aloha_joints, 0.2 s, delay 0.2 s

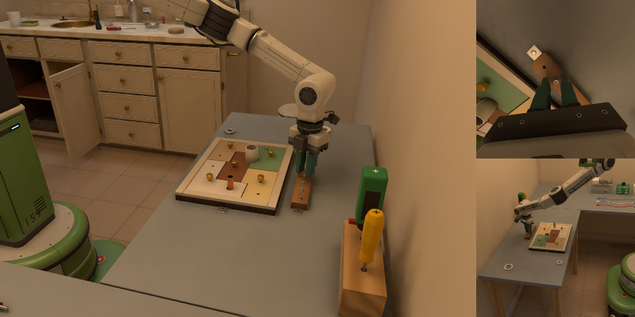R joints -46 67 105 56 -77 -66 104, 867 107 44, 0 0 -100, 87 -50 0, 23. Torso joints 548. Base. Camera 918 -781 560, -23 84 -48, 97 26 0
[-0.799, 1.161, 1.827, 0.978, -1.349, -1.144, 1.815, 0.24, 0.548, 0.000, 0.000, 0.000]

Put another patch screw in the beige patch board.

[-0.796, 1.151, 1.827, 0.965, -1.343, -1.134, 1.821, 0.24, 0.548, 0.000, 0.000, 0.000]
